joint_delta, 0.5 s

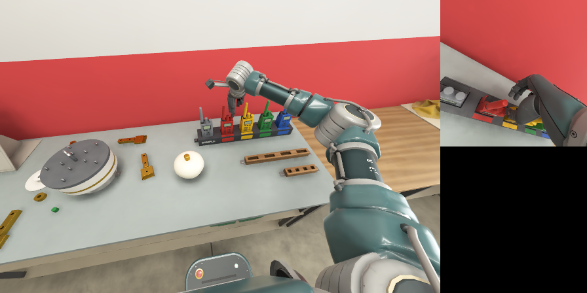R joints 83 37 -80 81 57 -77 53, 677 -160 953, -9 -2 -100, 98 -16 -9, 25, tips 14 27 124, 23 67 126, 6 66 125, -10 40 66, -22 39 59. Torso joints 660. Base. Head -9 50. Camera 128 -15 1377, 63 -10 -77, -16 -99 0

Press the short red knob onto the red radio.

R477499493492485522504499t501501501i500500500m500500500r500500500l501500499 T499 B500500500
